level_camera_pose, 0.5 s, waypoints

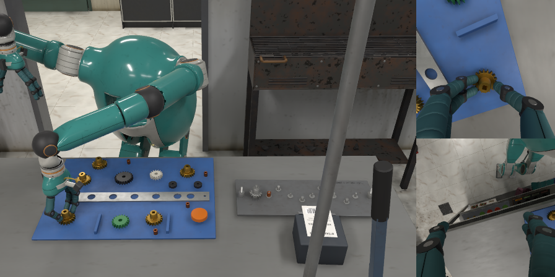R -646 691 1299, 0 100 0, 97 0 -24, 126, tips 0 -75 146, 12 74 147, -12 74 147. L -411 864 894, 0 100 -1, -40 -1 -92, 26, tips 0 22 146, 12 -21 147, -12 -21 146. Base. Camera 902, 0 56 83, 100 0 0
R339673575500600500597500476126t500500500i500500500m500500500 L397716473500600499460499408026t500500500i500500500m500500500 B500500500

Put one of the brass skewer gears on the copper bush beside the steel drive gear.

R338673575500600500597500476126 L397716473501600500460500408011t500493500i500507500m500509500
